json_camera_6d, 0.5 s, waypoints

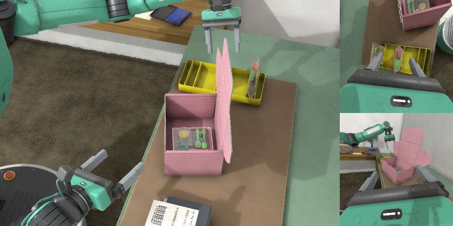R -114 112 994, 59 -54 60, 78 19 -60, 110. L 166 -199 1341, 11 94 31, -93 -2 38, 76. Base. Camera 1022, 1 -68 -74
{"right": {"position": [-0.114, 0.112, 0.994], "rotation": [-0.214, -0.823, -0.527, 0.775, 0.186, -0.604], "gripper": 0.110}, "left": {"position": [0.166, -0.199, 1.341], "rotation": [-0.360, 0.334, -0.871, -0.926, -0.016, 0.377], "gripper": 0.076}, "base": [0.000, 0.000, 0.000]}

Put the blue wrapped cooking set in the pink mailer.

{"right": {"position": [-0.114, 0.112, 0.994], "rotation": [-0.215, -0.822, -0.527, 0.775, 0.185, -0.605], "gripper": 0.110}, "left": {"position": [0.168, -0.151, 1.382], "rotation": [-0.304, 0.340, -0.890, -0.953, -0.113, 0.283], "gripper": 0.055}, "base": [0.000, 0.000, 0.000]}
